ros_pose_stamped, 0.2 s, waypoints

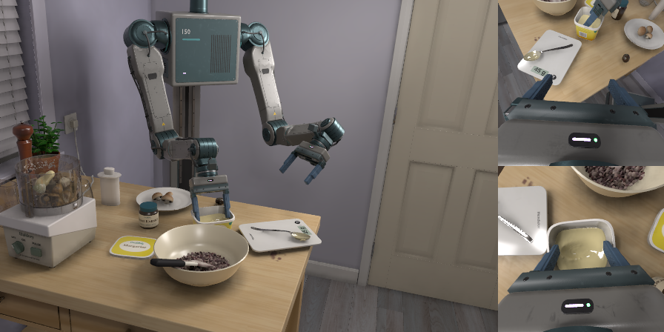R 665 -200 62, 49 -6 -87, -12 -99 0, 85. L 633 116 142, 13 -75 -64, -99 -17 0, 110. Camera 1822 -745 691, -82 47 -34, 48 88 5
right_pose: {position: {x: 0.6649, y: -0.2000, z: 0.0620}, orientation: {x: 0.965, y: -0.056, z: 0.256, w: 0.017}}
right_gripper: {position: 0.0851}
left_pose: {position: {x: 0.6333, y: 0.1163, z: 0.1424}, orientation: {x: 0.694, y: -0.584, z: 0.323, w: 0.271}}
left_gripper: {position: 0.1099}

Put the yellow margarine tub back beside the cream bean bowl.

right_pose: {position: {x: 0.6648, y: -0.1999, z: 0.0625}, orientation: {x: 0.965, y: -0.056, z: 0.257, w: 0.016}}
right_gripper: {position: 0.0906}
left_pose: {position: {x: 0.6332, y: 0.1167, z: 0.1424}, orientation: {x: 0.694, y: -0.584, z: 0.323, w: 0.272}}
left_gripper: {position: 0.1100}
